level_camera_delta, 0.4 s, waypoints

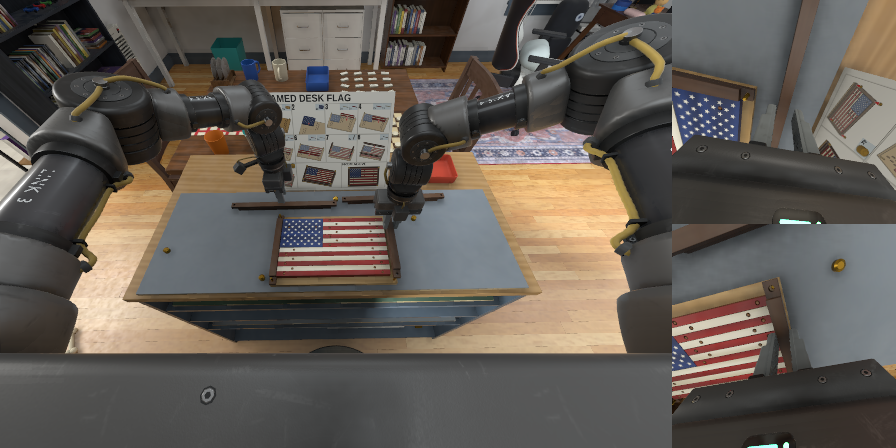R 150 551 371, 0 100 0, 100 0 2, 17. L -167 564 484, 0 100 0, -3 0 100, 24. Base. Head 0 56. Camera 638, 0 83 56, 100 0 0

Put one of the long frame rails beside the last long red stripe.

R501501500500500500483 L500503501500500500500 B500500500
